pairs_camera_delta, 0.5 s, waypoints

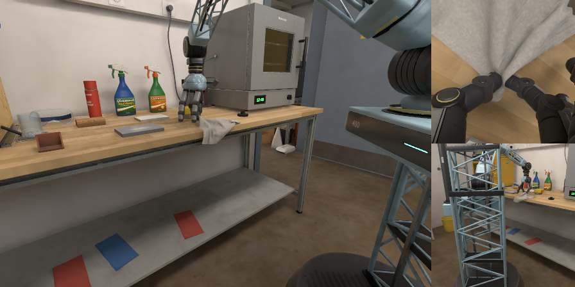R -86 -134 942, 0 95 30, -32 29 -90, 0, tips 0 -13 175, 30 94 176, 0 10 178, -30 95 177. Camera 1053, 0 -95 -30

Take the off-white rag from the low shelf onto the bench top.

position x=-28 y=+7 z=+16 thumb thumb_x=+0 thumb_y=+9 thumb_z=-4 index index_x=+0 index_y=+0 index_z=+0 middle middle_x=+0 middle_y=-15 middle_z=-7 ring ring_x=+0 ring_y=+0 ring_z=+0
